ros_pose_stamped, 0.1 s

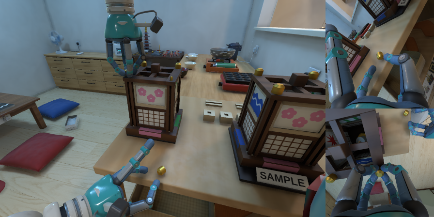R 494 -240 206, -1 0 -100, 34 94 0, 11, tips 0 -12 122, 12 0 123, 0 13 122, -13 0 122. L 320 -169 18, 1 -98 -21, -100 -1 1, 28, tips 0 21 123, 95 0 110, 0 -21 123, -92 0 112. Base. Head -41 30. Camera 145 -59 313, 66 -57 -50, -65 -76 0
right_pose: {position: {x: 0.4940, y: -0.2400, z: 0.2056}, orientation: {x: -0.175, y: -0.985, z: 0.002, w: 0.003}}
right_gripper: {position: 0.0114}
right_thumb: {thumb_x: 0.0000, thumb_y: -0.0121, thumb_z: 0.1222}
right_index: {index_x: 0.0121, index_y: 0.0000, index_z: 0.1228}
right_middle: {middle_x: 0.0000, middle_y: 0.0127, middle_z: 0.1221}
right_ring: {ring_x: -0.0125, ring_y: 0.0000, ring_z: 0.1221}
left_pose: {position: {x: 0.3202, y: -0.1694, z: 0.0177}, orientation: {x: 0.557, y: -0.545, z: 0.444, w: 0.443}}
left_gripper: {position: 0.0278}
left_thumb: {thumb_x: 0.0000, thumb_y: 0.0205, thumb_z: 0.1228}
left_index: {index_x: 0.0951, index_y: 0.0000, index_z: 0.1096}
left_middle: {middle_x: 0.0000, middle_y: -0.0207, middle_z: 0.1230}
left_ring: {ring_x: -0.0920, ring_y: 0.0000, ring_z: 0.1122}
base: {forward: 0.0000, left: 0.0000, turn_left: 0.000}
head: {pan: -0.711, tilt: 0.522}

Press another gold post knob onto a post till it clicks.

right_pose: {position: {x: 0.4941, y: -0.2393, z: 0.2031}, orientation: {x: -0.175, y: -0.985, z: 0.002, w: 0.003}}
right_gripper: {position: 0.0000}
right_thumb: {thumb_x: 0.0000, thumb_y: 0.0012, thumb_z: 0.1149}
right_index: {index_x: -0.0092, index_y: 0.0000, index_z: 0.1095}
right_middle: {middle_x: 0.0000, middle_y: -0.0066, middle_z: 0.1100}
right_ring: {ring_x: 0.0082, ring_y: 0.0000, ring_z: 0.1092}
left_pose: {position: {x: 0.3204, y: -0.1693, z: 0.0177}, orientation: {x: 0.557, y: -0.545, z: 0.444, w: 0.443}}
left_gripper: {position: 0.0276}
left_index: {index_x: 0.0971, index_y: 0.0000, index_z: 0.1076}
left_middle: {middle_x: 0.0000, middle_y: -0.0208, middle_z: 0.1230}
left_ring: {ring_x: -0.0954, ring_y: 0.0000, ring_z: 0.1089}
